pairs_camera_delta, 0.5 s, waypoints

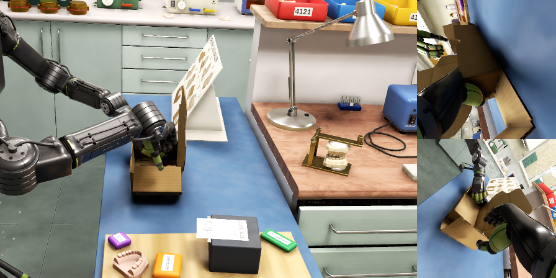R -125 46 1350, 17 77 62, -9 -61 79, 50, tips 15 14 124, 21 79 126, 4 79 125, -12 80 122, -27 82 109. L -144 49 1627, 77 52 37, -14 -43 89, 0, tips 13 -40 123, 23 -53 125, 5 -52 124, -12 -52 121, -27 -50 109. Base. Camera 778, 8 -90 -43

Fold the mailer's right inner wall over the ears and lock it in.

R: position x=+11 y=+51 z=-21 rotation rx=+17.9 ry=+2.5 rz=-0.2 grip=+1 thumb thumb_x=+0 thumb_y=+0 thumb_z=+0 index index_x=+0 index_y=+1 index_z=+0 middle middle_x=+0 middle_y=+0 middle_z=+0 ring ring_x=+0 ring_y=+0 ring_z=+0 little little_x=-1 little_y=+0 little_z=+1 | L: position x=-1 y=+15 z=+12 rotation rx=+0.6 ry=+0.7 rz=-1.2 thumb thumb_x=+6 thumb_y=-30 thumb_z=-15 index index_x=-3 index_y=+17 index_z=-8 middle middle_x=+0 middle_y=+8 middle_z=-4 ring ring_x=+0 ring_y=+1 ring_z=+0 little little_x=+0 little_y=+2 little_z=-1 | base forward=+0 left=+0 turn_left=+0.0
